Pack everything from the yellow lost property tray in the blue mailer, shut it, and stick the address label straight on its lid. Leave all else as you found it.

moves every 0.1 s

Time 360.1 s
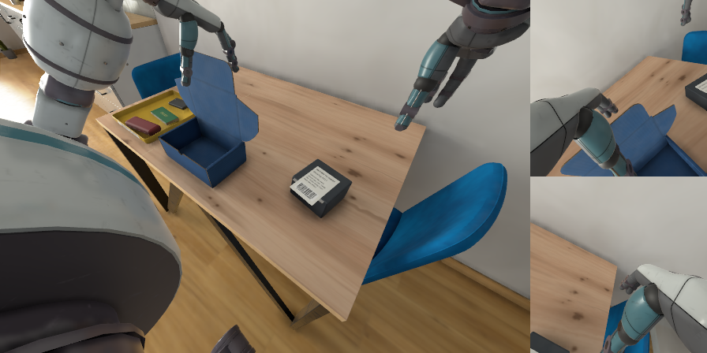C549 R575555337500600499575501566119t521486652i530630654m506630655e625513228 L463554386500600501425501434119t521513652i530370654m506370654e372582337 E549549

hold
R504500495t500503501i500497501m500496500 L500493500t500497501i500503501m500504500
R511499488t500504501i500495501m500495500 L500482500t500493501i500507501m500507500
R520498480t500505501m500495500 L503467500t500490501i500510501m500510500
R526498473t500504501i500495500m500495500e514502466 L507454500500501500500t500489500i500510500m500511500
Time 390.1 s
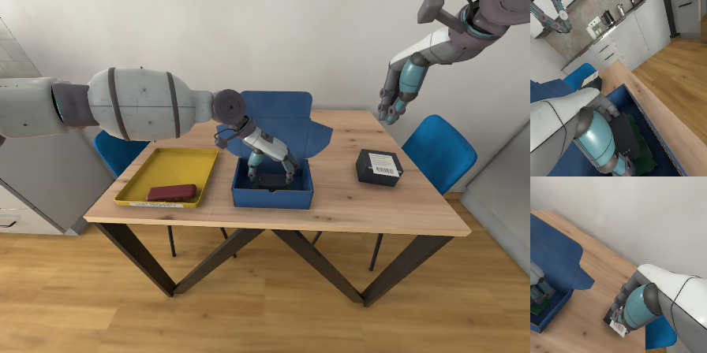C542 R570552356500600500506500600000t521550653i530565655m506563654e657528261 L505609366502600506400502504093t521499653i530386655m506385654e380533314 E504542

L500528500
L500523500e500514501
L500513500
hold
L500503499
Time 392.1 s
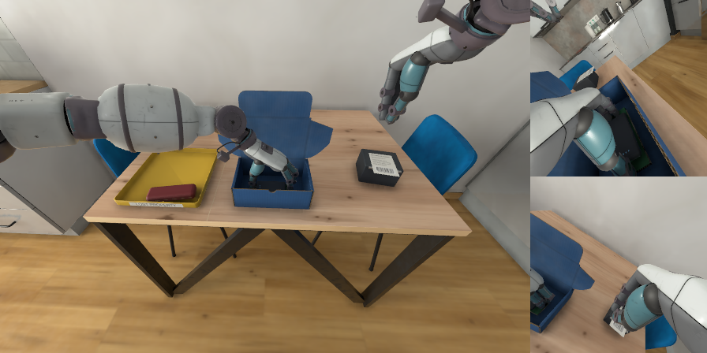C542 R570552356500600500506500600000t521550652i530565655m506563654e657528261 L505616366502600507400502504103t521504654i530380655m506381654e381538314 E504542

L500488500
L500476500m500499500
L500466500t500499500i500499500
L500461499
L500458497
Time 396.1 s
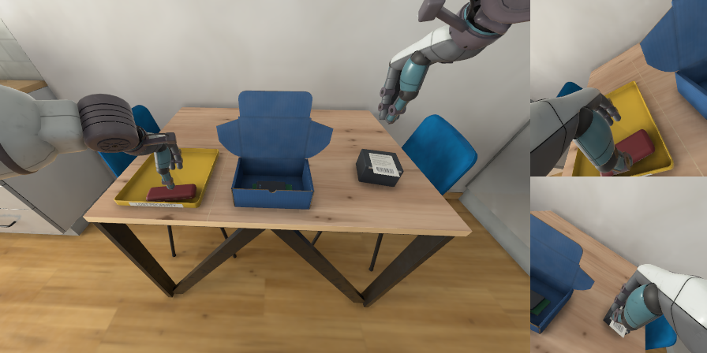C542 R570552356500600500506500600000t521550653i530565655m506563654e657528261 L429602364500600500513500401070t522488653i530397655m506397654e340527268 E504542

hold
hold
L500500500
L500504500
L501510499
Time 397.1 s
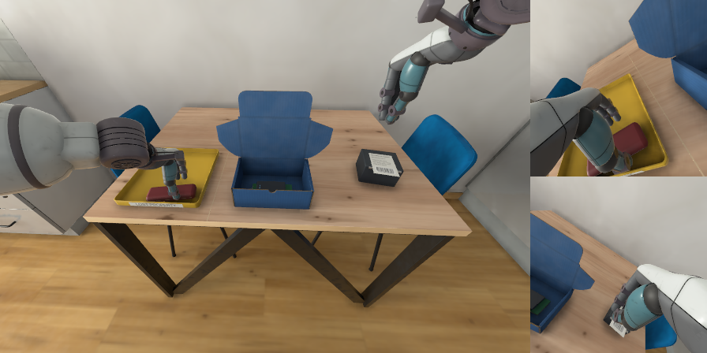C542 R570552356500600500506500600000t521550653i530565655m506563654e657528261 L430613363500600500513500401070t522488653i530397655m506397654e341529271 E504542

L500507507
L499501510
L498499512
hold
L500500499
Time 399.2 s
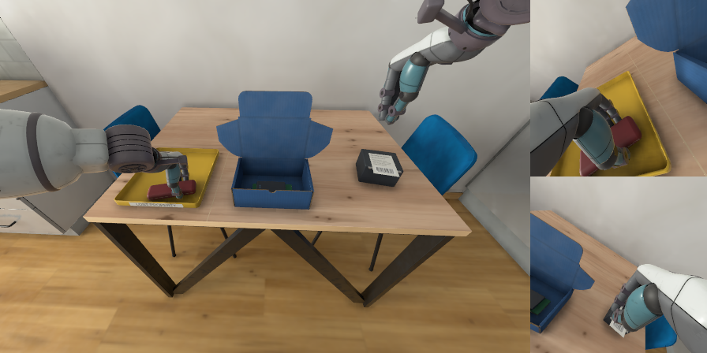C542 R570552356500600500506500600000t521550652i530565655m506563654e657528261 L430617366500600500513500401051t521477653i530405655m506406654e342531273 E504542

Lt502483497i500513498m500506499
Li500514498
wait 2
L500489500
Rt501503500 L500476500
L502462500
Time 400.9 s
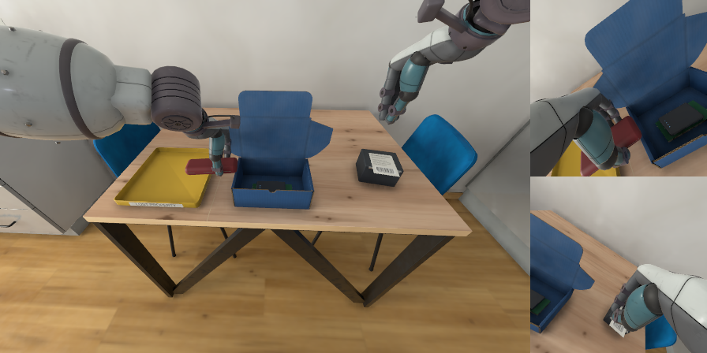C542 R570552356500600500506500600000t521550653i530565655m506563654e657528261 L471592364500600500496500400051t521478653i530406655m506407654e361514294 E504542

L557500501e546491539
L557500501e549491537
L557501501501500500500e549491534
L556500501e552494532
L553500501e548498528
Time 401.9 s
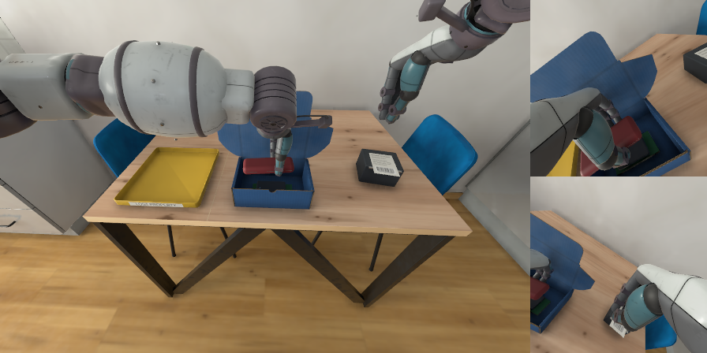C542 R570552356500600500506500600000t521550653i530565655m506563654e657528261 L511591364500600500495500400051t522478653i530406655m506407654e394527320 E504542

L503501501500500500500e501540504
hold
hold
hold
L497511500t503483497i499513498e496495498
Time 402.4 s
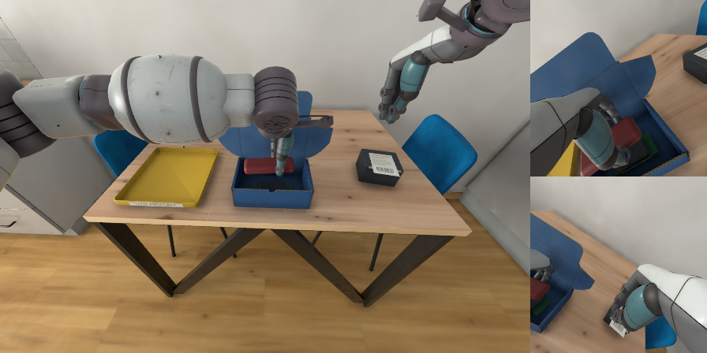C542 R570552356500600500506500600000t521550653i530565655m506563654e657528261 L511592365500600500495500400051t522478653i530406655m506407654e394537322 E504542

L495523501e497495498
L496532500e498502499
L498535500
L500534500
L500529500
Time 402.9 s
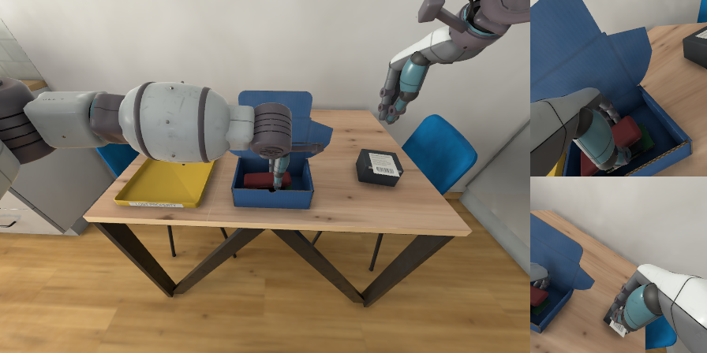C542 R570552356500600500506500600000t521550653i530565655m506563654e657528261 L510608365500600500495500400051t523478653i529406655m505407654e393539321 E504542

L500517499
hold
hold
hold
hold
R490498505 Lt500491499i500507499m500502500
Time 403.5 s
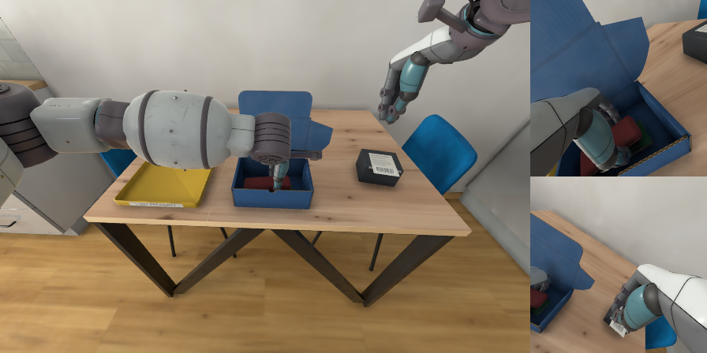C542 R570552356500600500506500600000t521550653i530565655m506563654e657528261 L510611365500600500495500400051t523478653i529406655m505407654e393541321 E504542

R478495511 Lt499500500i500501500m500501500
R464491519 Lt500501500i500499500m500499500
R455489523e472488542 L499498501
R450488525500499500500e466485545 L499489501t501500500i500499500m500499500e498497499
R450488525e463485542 L499478499t500501500i500499500m500498500e496492498
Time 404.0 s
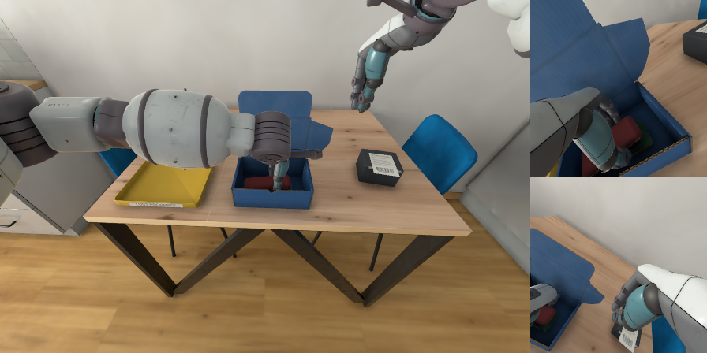C542 R553548365500600499506501600000t521550653i530565655m506563654e646524278 L510609365500600500495500400055t522480653i530404655m505406654e393541321 E504542

R451488525e462486541 L495469493501500500500t500503500i500496500m500496500e492486496
R451488525e460486540 L489469485502500500500t500504500e487484493
R450488525e459487537 L479478473504500500500t500503500i500498500m500497500e476489487
R449488525501499500500e457487534 L470491462505500500500t499501500e469496482
R450488524e457488532 L466502457506500500500e466502480
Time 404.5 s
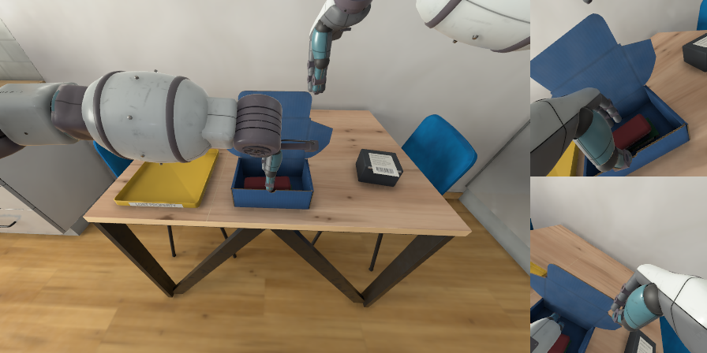C542 R528542377500600499505501600000t521550653i530565655m506563654e625517297 L502598355500600505495505400062t522483653i530401655m505402654e384535316 E504542

R452488523e457489528 L468507460505500500500e469503480
R461490520e462490522 L480516473503500500500e480496487
R472494515 L490524486e492497495
R486497509 L498521492e499500500
R496499504 L500513491e501503501
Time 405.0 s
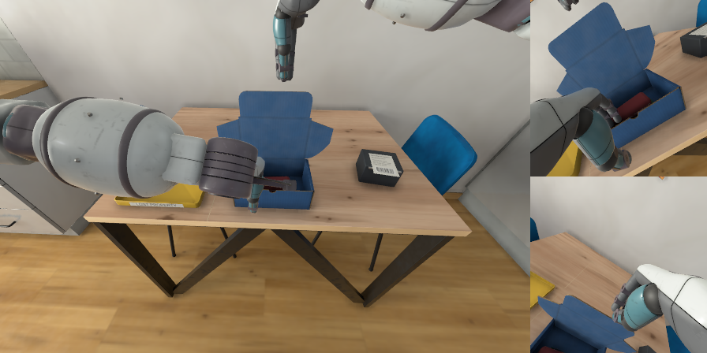C542 R511538386500600499505501600000t521550653i530565655m506563654e609512307 L493606343501599511495511401062t522483653i530401655m505401654e376536311 E504542

L500505493e501501501
L500501497500500500500
L500499500
hold
hold
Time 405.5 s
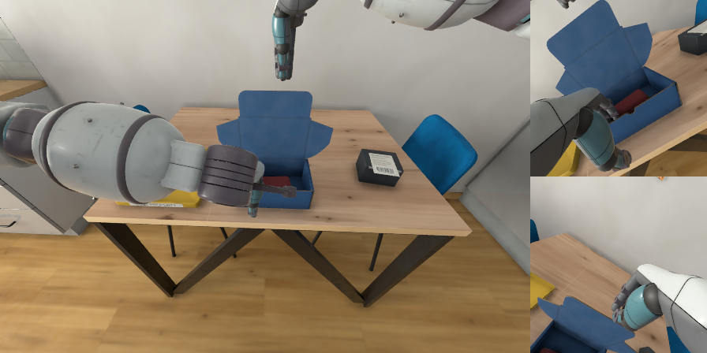C542 R511538386500600500505500600000t521550653i530565655m506563654e609512307 L493606341501599511495511401062t522483653i530401655m505401654e376536311 E504542

R499508499
R498515498
R498519499
R499516499
R499515494
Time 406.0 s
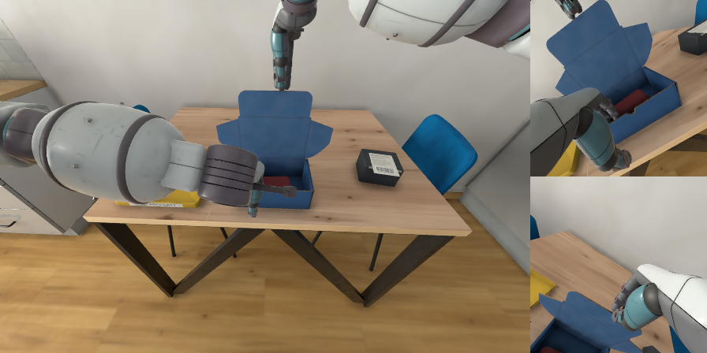C542 R510545386500600500505500600000t521550653i530565655m506563654e610515308 L493607341501599510495510401062t522483653i530401655m505401654e376536311 E504542

R499515487
R499516482
R498520480t501509498i499494498m500502502e509506496
R498524478t503522492i499486494m500499500e510505495
R498528476t504534485i499478490m500496499
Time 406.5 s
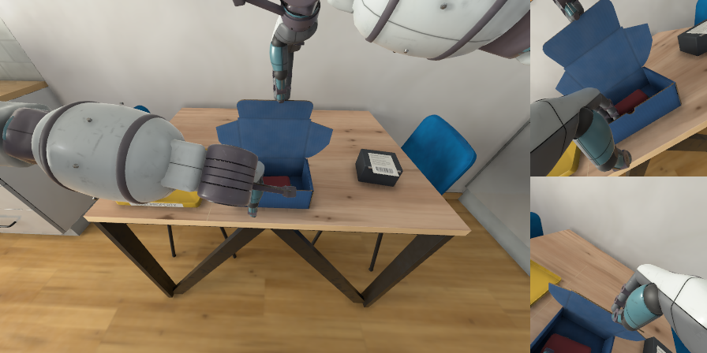C542 R509549376500600501505499600000t521550653i530563654m506558650e613517307 L493606342501599511495511401062t522483653i530401655m505401654e376536312 E504542

R499529477t505535483i499478489m500495498 Lm501500500
R499526479t505533484
R499524480
R499526483
R499528487
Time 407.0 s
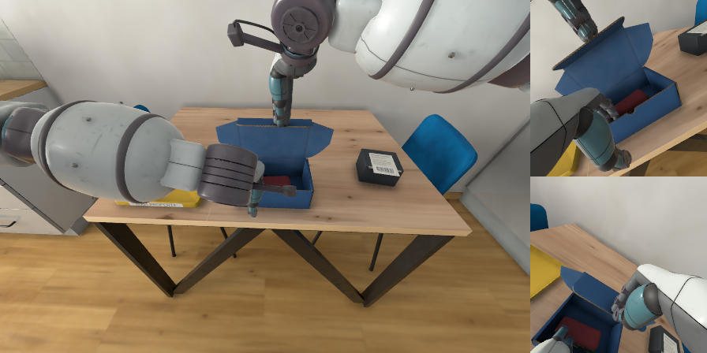C542 R509561366500600501505499600000t520552652i529563654m506558651e617522305 L493606341501599511495511401062t522483653i530401655m506401654e376536311 E504542

R500529493e504510499
R500527498
R500523501
R500519504
R500515507
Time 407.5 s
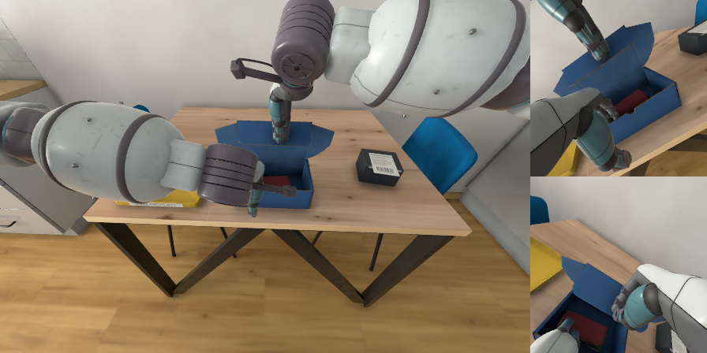C542 R509572365500600500505500600000t520552652i529563654m506558651e619527305 L493606341501599511495511401062t522483653i530401655m506401654e376536311 E504542

hold
R500505503
Rt504526488i500483492m501497499
Rt503519492i501488495m500499500
Rt502511495i500493497m500502501
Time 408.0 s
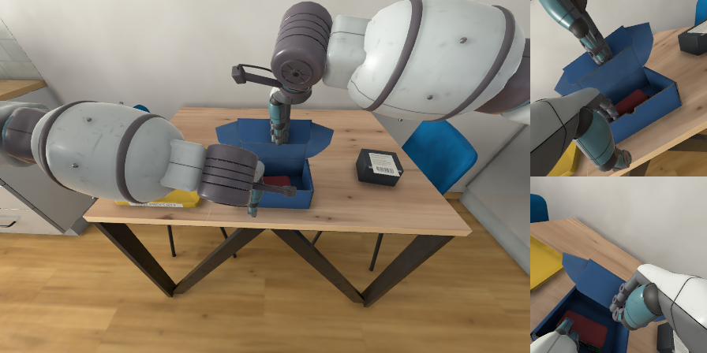C542 R509574366500600500505500600000t521552652i533562654m506559652e618529305 L493606341501599511495511401062t522483653i530401655m506401654e376536311 E504542

Rt500504498i498499500m499504502
R500495499t500500498i498502500m499506502 L500494501t500496500i500503500m499503500
R500484496t499487501i500514502m499512502 L500483502t500497500i500502500m499500500
R502470493t499473501i502532503m499524502e500483497 L494473505501500500500t500491500i500505500m500502500
R504459491t500470501i501528502m500525501e501476495 L482469508504500500500t500498500i500502500m500502500
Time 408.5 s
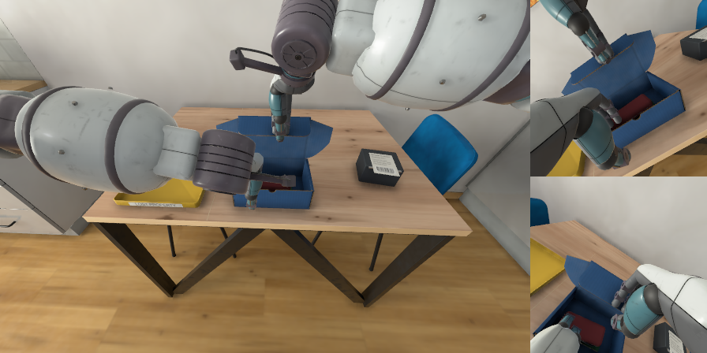C542 R509566364500600500505500600026t520534653i532583657m504578655e618526304 L491599343501599512495512401054t522478653i530404655m506403654e375532310 E504542

R511455493502500500500i499521499e508478490 L468472513507501499500t500496500i500503500
R521459498504499500500t501491500i499514497m501513500e518484484 L456480515509501499500t500502500i501500500e455500461
R535473504508499499500i498506498e528494477 L449487518510501499500e450507453
R546489511513499499500i499501500e538505469 L448489518511500499500i500499500e451510449
R552502515517499500500i499497500e545516464 L449489518511501499500e454510446
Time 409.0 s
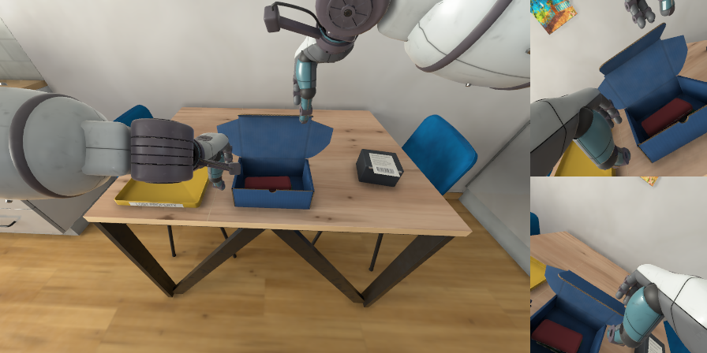C542 R525552366500599514503486599057t521519653i530598655m505595655e629521295 L469590352502596528495528404054t522479653i530405655m506404654e354532290 E504542

R555508517518499500500t500501500e544523461 L449489518511501499500e460510445
R554510518518499500500i500498500e542526458 L449489520511501499500e465510446
R552511519519499500500t501501500e539525457 L450488522512500499500e470511448
R547516521519499500500 L458488528513500499500e477512459
R541523523520499499500 L470486537514501499500
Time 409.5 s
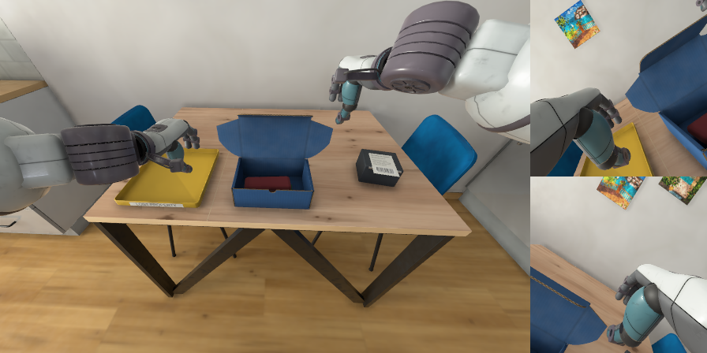C542 R550557378500590544501456590055t521520653i530596655m505596655e649532275 L445584365504588547494547412054t522479653i530405655m506404654e337537265 E504542

R533531527520499499500 L487486546514501499500
R524540531520499500500 L505488550514501499500
R514540529517499500500 L518489550513501499500
R506535523514499500500 L524489549512501499500
R501521514509499500500e498518501 L523489542511500499500e522496538
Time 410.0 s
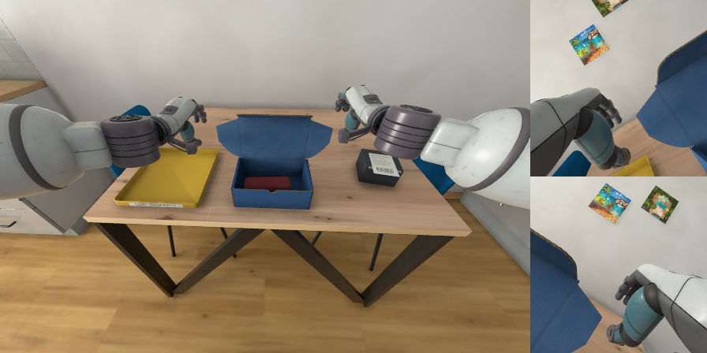C542 R559573391500573568499432573055t521520653i530595655m505596655e654549267 L449577389506576564493564424054t522479653i530405655m506404654e342538274 E504542

R500510506e499507501 L518492532509500499500e519494530
Re500500501 L512494520e514496518
L506497510503500500500
hold
L500501500
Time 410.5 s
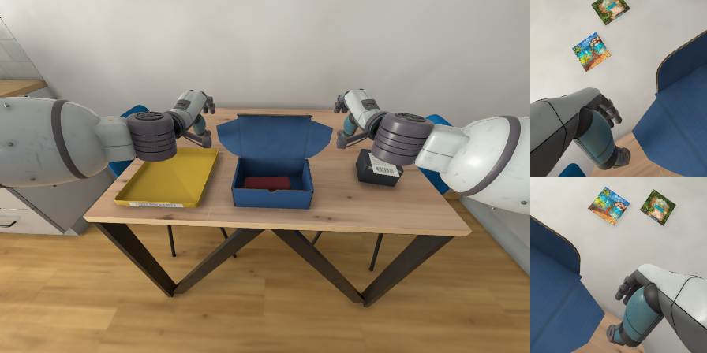C542 R559574392500572569499431572055t521520653i530595655m505596655e654551267 L454575397507572569493569428054t522479653i530405655m506404654e348536283 E504542

hold
R499500501
R495500501 L505500500
R491500502 L509500501
R489501502 L512500502
R490501502 L511500502
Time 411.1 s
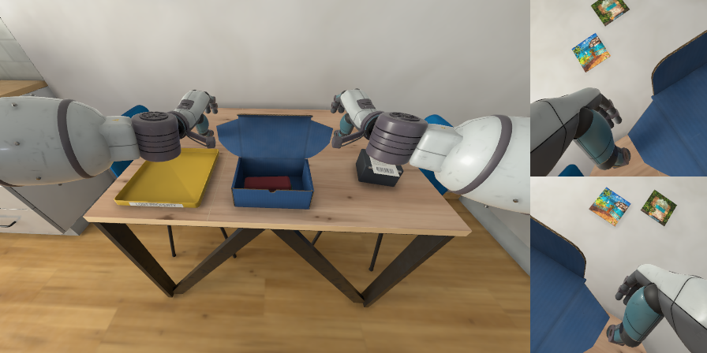C542 R556574392499572569499431572055t521520653i530595655m505596655e652551270 L457575397507572569493570429054t522479653i530405655m506404654e350536285 E504542

R490500500 L511500499
R490499497 L510499496
R490500495 L509499494500501500500
R491500493e497500504 L508500493
R490499487501499500500e500498500 L507500487500501500500
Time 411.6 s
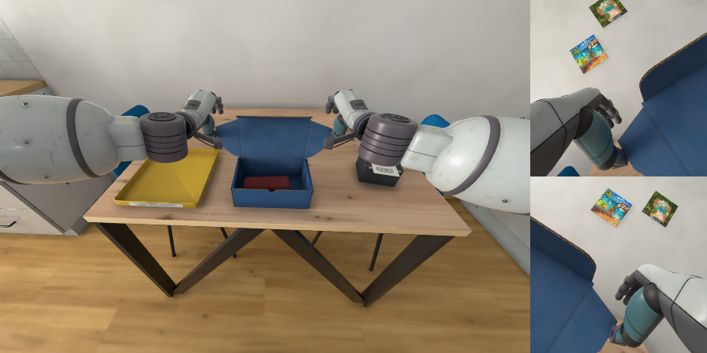C542 R551575391500572569499431572054t517521653i530595655m505596655e651552272 L461574395507572569492570429054t518479653i530405655m506404654e351536288 E504542

R490498481501498501500t505500501e502498496 L508499481500502499500
R490496479501494501500t508501501 L508496478501506499500t507500501
R490494481501490501500t510502501 L508494481502510499500t509500501
R491493484502488501500t510502501 L508493483502512499500t509499501
R491493485502487501500t508503501 L508492485502513499500t508498500
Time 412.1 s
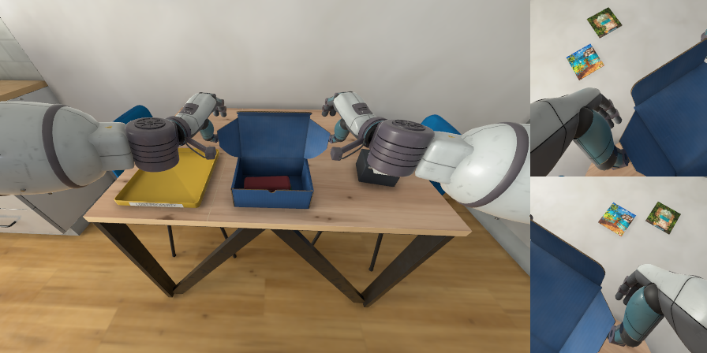C542 R547572382491571570490429570056t521519653i530595655m505596655e655551266 L465573387516570570484571432056t520481654i530405655m506404654e347536282 E504542

R487492486503485501500t506503500 L512491485502515499500
R483490487503482501500 L515490486502518498500
R480490490503481502500e505496490 L518490488502519498500t503498500
R480491494502482502500t501502500e503495495 L519491492502519498500t501498500
R481494497502482502500e501499498 L519495496502518497500
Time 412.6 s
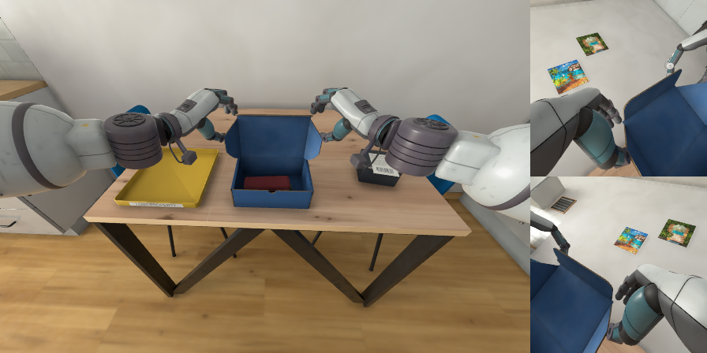C542 R538568377470567568472426561054t525521654i530595655m505596655e658550260 L473568380536567565466574442055t524480653i530405655m506404654e343536275 E504542

R483497500502483502500t500501500e499502501 L518498499502517497500t500498500
R485499503502487502500t500502500e497503505 L515500502502513498500
R487500505501492501500 L514500503501508499500t500498500
R491500504t500502500 L509500503i500501500
L504499501500501499500
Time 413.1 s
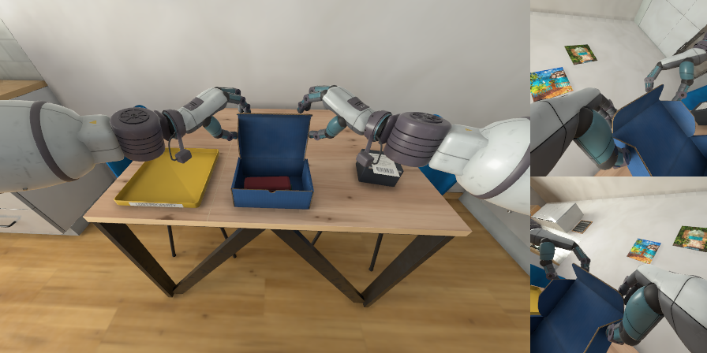C542 R530567378456565562462424553054t522520654i530595655m505596655e657550262 L481567380549565558457576451055t522480653i530404655m506404654e344539277 E504542

R500499500500500501500t500502499
Lt501497499
R500500500
hold
hold
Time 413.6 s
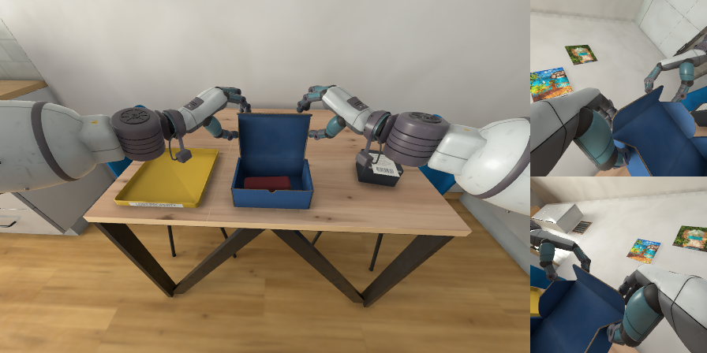C542 R530567378456564562463424553054t521521653i530595655m505596655e657550263 L481567380550564558458576451054t522479653i530405655m506404654e344539277 E504542

R499506500 L500506499
R499512498 L499511497t500498500
R498514489501499501500 L499514488501499499500t500499501e497505495
R498511481502499501500 L500513480502499498500e494503491
R499511476504500503500t502500501 L500513476503500497500e493506489
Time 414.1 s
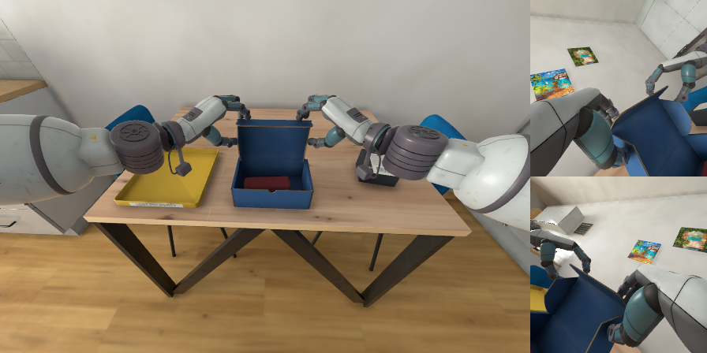C542 R530572373455563563463422551053t521522653i530595655m505596655e658555260 L480571375551562560460578453055t520478653i530401655m506404654e343541276 E504542

R500511478505500504500 L499514478504500496500i500505499e493511489
R501513481506500505500t502500501e503532481 L498516481505500495500t502500500e494514489
R501513483507500505500e501532481 L497516483506500495500i500507499m500502500e495513490
R500513483507500505500e501531481 L497516482505500495500i500507500e497509491
R500514482505500504500i499499500 L498516481504500496500t502496500i499504500m500502500e497504494
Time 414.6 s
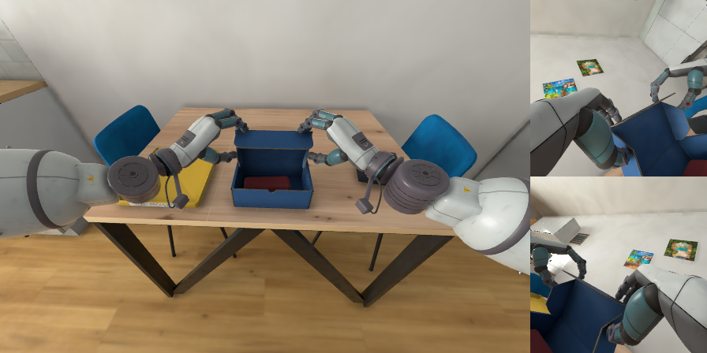C542 R530577363450552570469415542055t521520654i530596655m505596655e659570251 L480576365556551565467586461057t520479653i531402654m505402655e340547270 E504542

R502514482503500503500i499498500 L496517482t502490499i499506500m500504499e497498494
R503515481501500501500 L494517483t502484498i499509499m500506499e495495492
R505514482497500498500 L492517482496500502500t501487498e495490490
R505514483494500496500 L492517483493500505500t501497499i499506499m501503499e494486489
R504514484492500495500 L493517484492499507500t500505501i499501500m500499500e495484491
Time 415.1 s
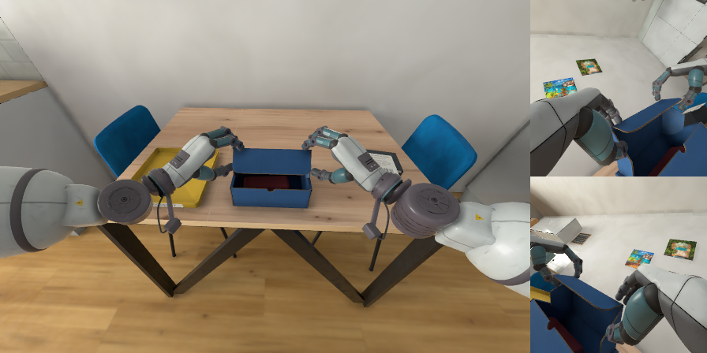C542 R532584353452555568468417545054t522521654i529595655m505596655e662571242 L477583356555555563464584459041t522466652i530405654m506406654e338544266 E504542

R502516484491500494500t500500499 L495517484492499507500e496485493
R500515486491500494500i500501500 L497517486491500507500t500512502m500500501e498489495
R499513489492500494500t499500500 L498515490491500507500t500509500
R499509493494500496500 L499510494i499503500
Rt499500500 L500504498497500502500t500502500m500502500
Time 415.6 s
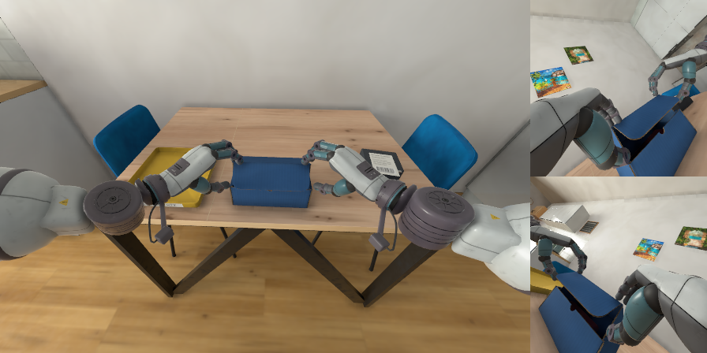C542 R532590347457567561461426554054t522521653i529595655m505596655e664563241 L476589350549566557457575450055t521479653i530404654m506404655e337538263 E504542

Li499503500
Lm500502499
R500501500 Li500503501
R503497503 L497498504t500503500i500499501m501498499
R508490508 L493492509t500507500i500495501m501494500
R518487515500499499500 L484484516t500510500i500489500m500490500
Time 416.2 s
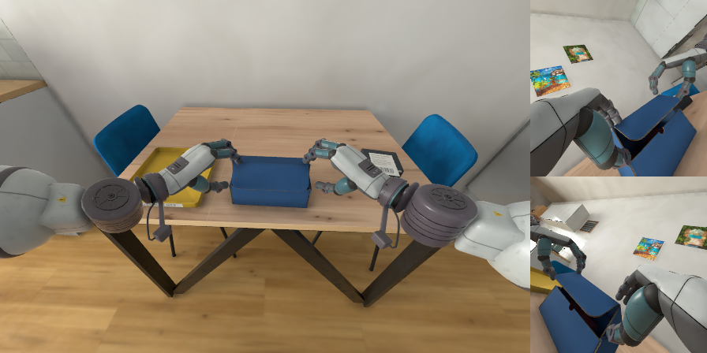C542 R534588348457567560461426555054t522521653i529595655m505596655e664561241 L475588351549567556456574449059t521482653i530403655m506402654e336537263 E504542

R530490521499496498500 L473477521t500508500i500489499m500491500
R533498525498494497500 L470475522499498501500i500492499m499495500
R524504527498492497500 L481477516496496502500i500498499e495490488
R512510528497491496500 L494480511494495502500i500502500
R507512530497490496500 L499482510492494503500e504481505
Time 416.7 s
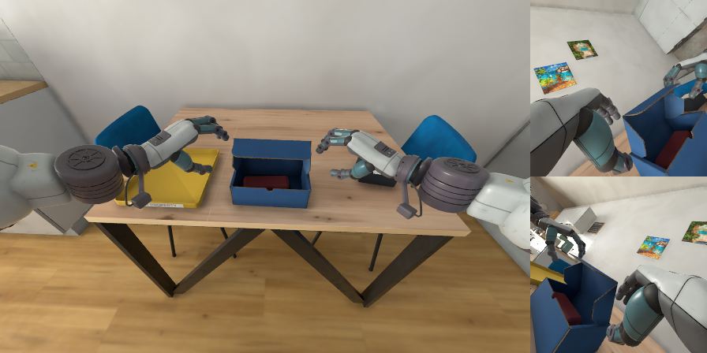C542 R545589360454571554452429552054t521521653i529596655m505596655e665555241 L465578360545570555457571444076t521489653i530393654m505394654e334534256 E504542

R507513532497490495500 L501481510492494504500e506477509
R508513533497489495500 L504479509491493504500e510473514
R509512535497489494500e487475536 L505477509491493504500e512470516
R508517538495487493500e482479542 L511479509489491505500e516463522
R506520543494485492500e474482552 L518480510487490506500
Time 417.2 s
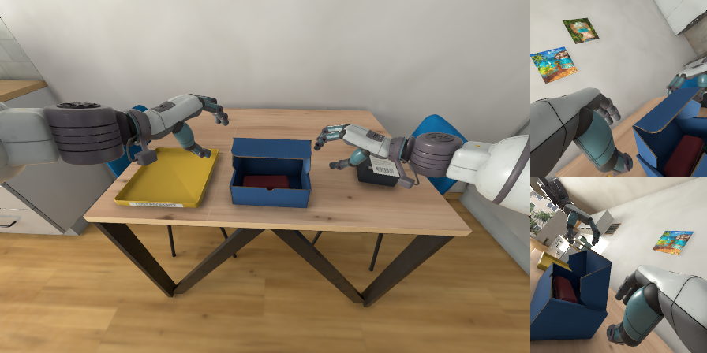C542 R549595376451577540436437544054t521521653i529596655m505596655e659544258 L466568364534581548461559429075t521490653i530394655m505394654e338520263 E504542

R500522544494483492500e468485557 L525484509485489506500
R493523539495482492500 L528488507485488506500
R481525529495482491500 L530494503485488507500
R471524520495483491500 L532496502485488507500
R466521511495485492500 L535498502485489507500
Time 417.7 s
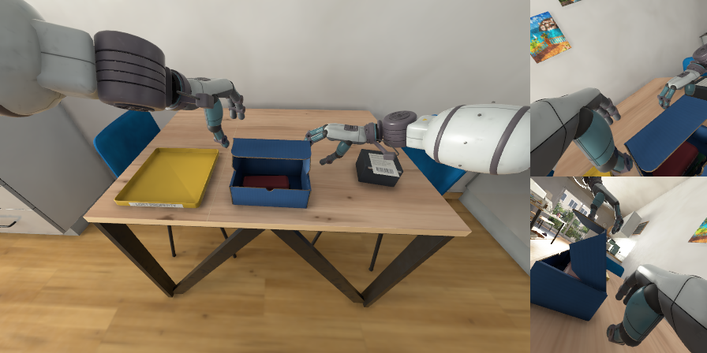C542 R543608392453587517418450526054t521521653i529596655m505596655e641540286 L480564366517594530472534410075t521490653i530394655m505394654e359492280 E504542

R470518505496488494500 L537500502486489506500e559461534
R479511498498493496500 L539501501486488506500e555479537
R490506491499497498500 L540503501485488506500e550496540
R497500488 L537502501486490506500e545507539
R500499490 L532502501488491506500e538513535
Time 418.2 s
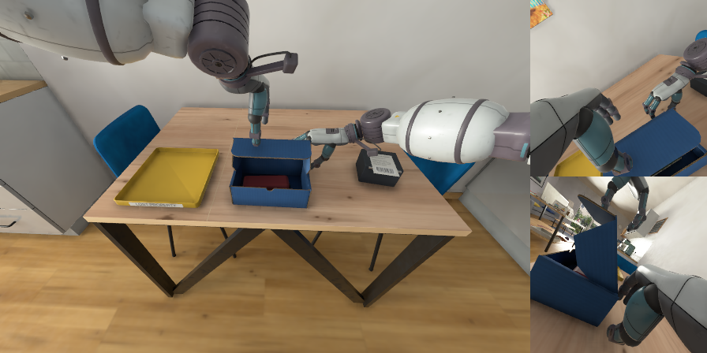C542 R534613390457590508412456518054t521521653i529596655m505596655e633539294 L498564366504600507489507401075t521490653i530394655m505394654e385483299 E504542

R499499494 L522501501492494504500e525514525
L510501500e511510513
hold
hold
R500500499
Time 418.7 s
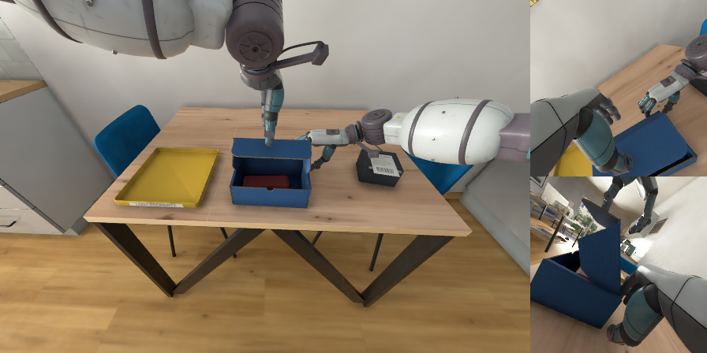C542 R534612389457590509412456518054t521521653i529596655m505596655e635538293 L504565365500600500494500400075t521490653i530394655m505394654e392487305 E504542

hold
Ri501499500
R501501500 L500500501
L500500501
hold
hold
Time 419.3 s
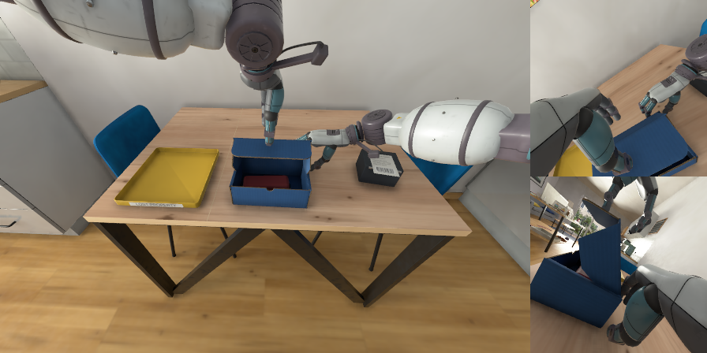C542 R534613389457590509412456518054t521521653i530595655m505596655e635538293 L504565365500600500494500400075t521490653i530394655m505394654e392487305 E504542

L500504498e498507503
L500508496e496513505
L500511496500501500500e495516506
L500512496e496516506
L500517495502501500500e497515506
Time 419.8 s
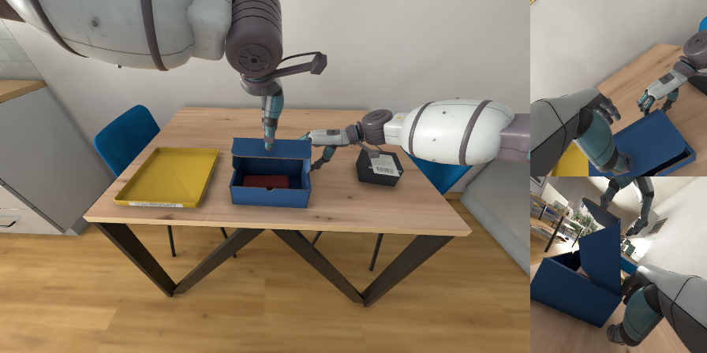C542 R534613389457590509412456518054t521521653i530595655m505596655e635538292 L504568364500600500493500400075t521490653i530394655m505394654e390492307 E504542

L500525493504500500500
L500527495506500499500
Ri500499499 L501526498507500499500
L500521503508500499500e498521508
L501518506509500500500e496530511
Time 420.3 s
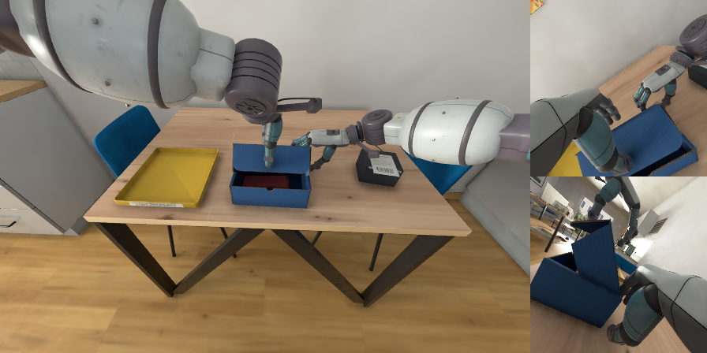C542 R534613389457590509412456518053t521521653i530594654m505596655e634538293 L504580363501599510493510401076t521490653i530394655m505394654e390499311 E504542

Ri500501500 L500514510510500499500t501499500e497528509
L501510512510500499500
Ri500501501 L501505509507500499500
hold
Lt501497500
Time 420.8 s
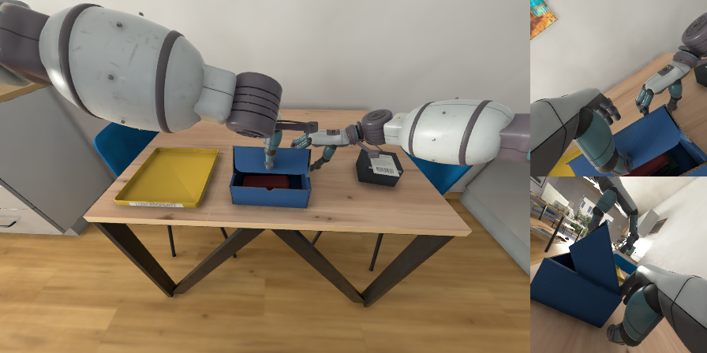C542 R534613389457590509412456518054t521521653i530595655m505596655e634538293 L504583367502598522493522403077t521492653i530394655m505394654e389506313 E504542

Lt502496500
hold
L499508499497500501500t502495500
L498521496490500501500
L498529492
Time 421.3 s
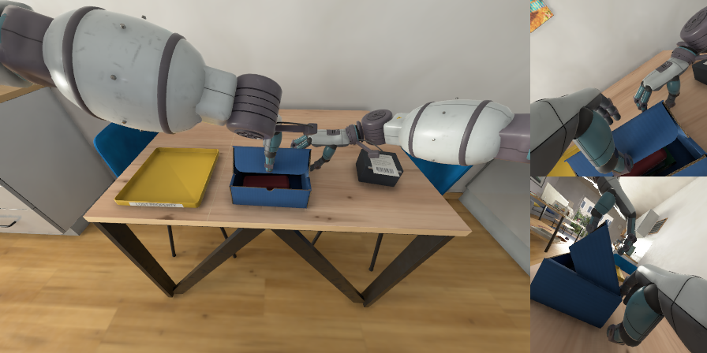C542 R534613389457590509412456518054t521521653i530595655m505596655e634538293 L504587366502599517492517402075t522490653i530394655m505394654e389507314 E504542

L498527490501500500500
L499518488506500500500
L499511488503500500500m501502500
L500506489495500500500t500497500
L501504488486500501500t499496500i500502500m501501500e498498499
